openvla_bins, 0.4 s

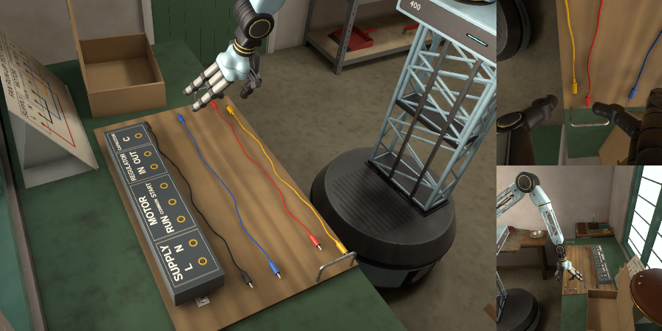R -55 -205 1284, -24 55 80, -88 22 -42, 58, tips 0 -50 175, 30 121 160, 0 31 160, -30 121 160. Camera 847, 7 -70 -71

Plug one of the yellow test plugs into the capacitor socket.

127 132 133 135 121 127 54 128 139 118 128 128 128 128 124 128 128 128 128
